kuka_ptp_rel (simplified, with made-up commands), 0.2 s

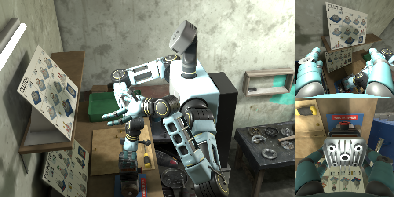R joints 80 7 -102 106 65 -85 19, 355 53 227, 21 -3 -98, 10 99 -1, 81, tips 19 -48 131, 19 49 131, -19 49 132, -19 -48 132. L joints 11 70 41 143 -80 68 -58, 385 204 639, 74 -59 -32, -54 -81 24, 112, tips 19 66 131, 19 -66 131, -19 -66 131, -19 66 131. Torso joints 865. Base. Camera 399 1167 1305, -11 -83 -55, -99 16 -3

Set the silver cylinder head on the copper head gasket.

R: PTP_REL {A1 0.06, A2 0.20, A3 0.03, A4 0.29, A5 0.02, A6 -0.06, A7 0.06}
R: GRIP(66.4)
